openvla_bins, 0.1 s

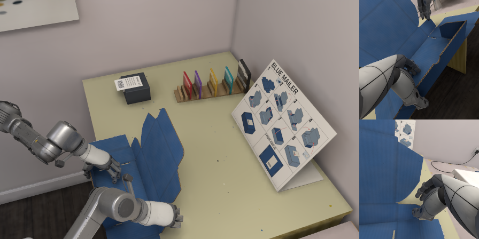R -47 304 1109, 3 43 90, 100 7 -7, 30, tips 15 27 134, 25 74 135, 6 74 135, -11 74 131. L -284 212 1274, -7 70 71, -100 -8 -1, 80, tips 11 -3 134, 25 -99 135, 6 -99 135, -11 -100 132. Base. Camera 1074, 1 -71 -71

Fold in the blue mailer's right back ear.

123 134 132 128 127 128 75 128 128 128 128 128 128 128 128 128 128 128 128 128 128 128 128 128 128 205 128 128 128 128 128 128 129 129 128 128 128 128 128 128 128
